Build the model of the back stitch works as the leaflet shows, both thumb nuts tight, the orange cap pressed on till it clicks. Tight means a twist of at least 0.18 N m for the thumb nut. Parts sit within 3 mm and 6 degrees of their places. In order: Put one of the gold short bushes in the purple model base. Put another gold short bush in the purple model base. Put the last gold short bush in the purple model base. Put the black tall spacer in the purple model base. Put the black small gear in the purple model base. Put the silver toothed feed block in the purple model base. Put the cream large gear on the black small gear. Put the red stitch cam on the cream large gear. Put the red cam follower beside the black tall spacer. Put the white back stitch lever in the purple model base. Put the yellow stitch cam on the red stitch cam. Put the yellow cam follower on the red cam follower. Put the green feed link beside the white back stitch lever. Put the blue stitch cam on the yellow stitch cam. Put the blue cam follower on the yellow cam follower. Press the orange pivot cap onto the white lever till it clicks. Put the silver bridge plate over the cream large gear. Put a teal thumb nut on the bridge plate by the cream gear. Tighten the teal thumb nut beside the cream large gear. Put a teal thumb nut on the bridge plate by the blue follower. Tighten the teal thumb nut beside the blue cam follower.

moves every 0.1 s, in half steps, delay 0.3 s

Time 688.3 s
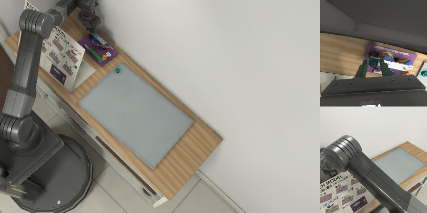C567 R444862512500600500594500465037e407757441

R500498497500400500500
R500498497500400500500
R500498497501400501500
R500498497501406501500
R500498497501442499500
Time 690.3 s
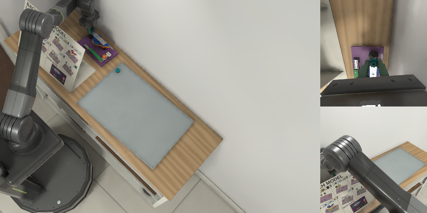C567 R444862512500600500568500573026e407757441

R500498494500600500500
R502498496500602500500
R502498496500602500500
R502498496500602500500
R502498496500602500500
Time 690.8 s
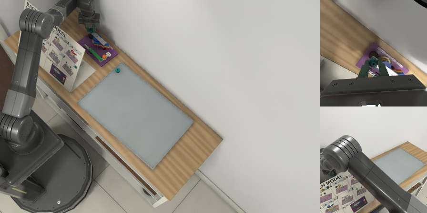C567 R444862512500600500599500488026e407757441

R502498496500602500500
R502498496500602500500
R502498496500602500500
R503498494500602500500
R503498494500602500500
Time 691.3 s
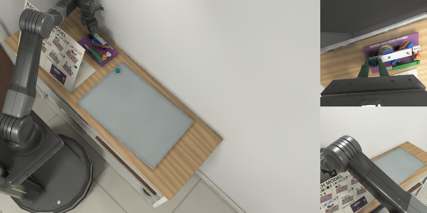C567 R444862512500600500549500413026e407757441

R503498494500602500500
R502498493500602500500
R502498493500602500500
R502498493500594500500
R502498493500560500500
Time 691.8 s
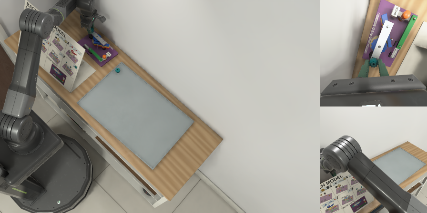C567 R444862512500600500458500409026e407757441

hold
hold
hold
R502498493500502500511
hold
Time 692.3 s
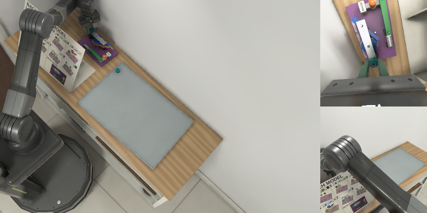C567 R444862513500600500417500444026e407757441

R502498493500500500500
hold
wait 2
R500498500500478500500
R500498497500438500500
R500498497500410500500
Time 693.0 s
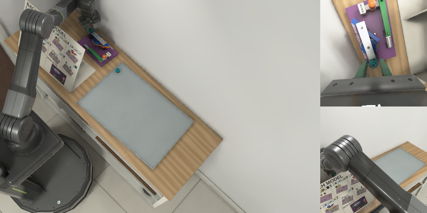C567 R445862512500600500417500445037e407757441

R500498497500402500500
R500498497500400500500
R500498497500400500500
R500498497500400500500
R500498497500400500500
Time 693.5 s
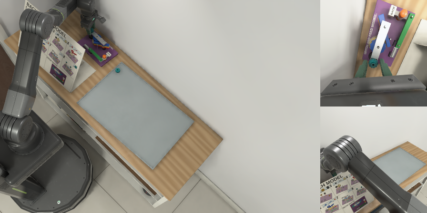C567 R445862512500600500470500405037e407757441

R500498497501400501500
R500498497501400501500
R500496497500400500500
R500496497500400500500
R499498499500400500500
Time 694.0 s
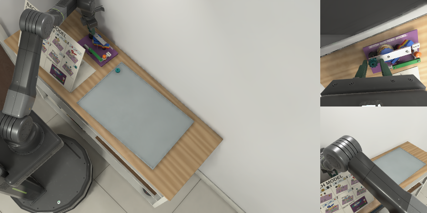C567 R445862512500600500560500420037e407757441

R500500497501400499500
R500498497501400499500
R500496497500400500500
R500498497500400500500
R500498497500402500500
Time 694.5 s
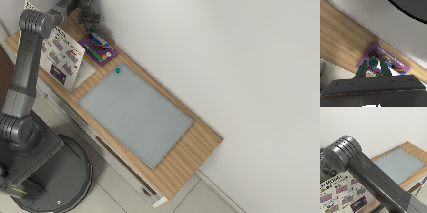C567 R444862512500600500600500502037e407757441

R500498497500402500500
R500498497500400500500
R500498497500422500500
R500498497500462500500
hold
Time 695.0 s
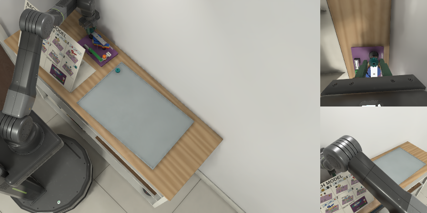C567 R444862512500600500558500581037e407757441

hold
R500498497500500500464
hold
hold
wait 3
R497498494500524500500
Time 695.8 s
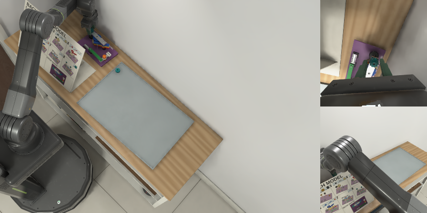C567 R445862512500600499534501594037e407757441

R499498496500564500500
R499498496500590500500
R499498496500600500500
R499498496500600500500
R499498496500600500500
